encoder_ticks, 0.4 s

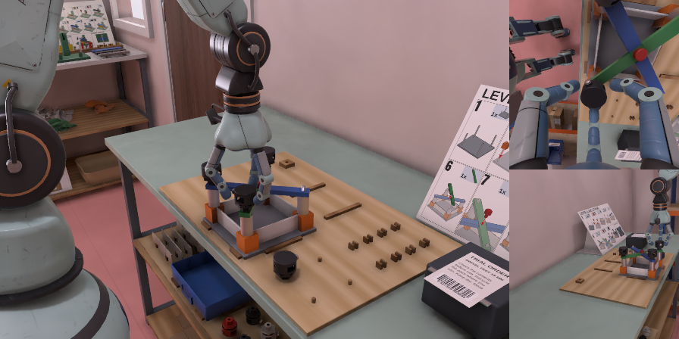R joints 16 5 133 5 33 20, 303 -87 140, 0 0 -100, 77 -64 0, 53, tips 0 -33 147, 30 17 147, -31 17 147. Torso joints 244. Base. Camera -223 -582 517, 67 60 -42, 66 -75 -3
2225,2106,3562,2104,2426,2281,53,0,-33,147,30,17,147,-31,17,147,244,0,0,2048

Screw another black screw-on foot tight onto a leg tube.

2226,2104,3565,2105,2422,1918,39,0,-25,147,24,14,147,-24,13,147,244,0,0,2048
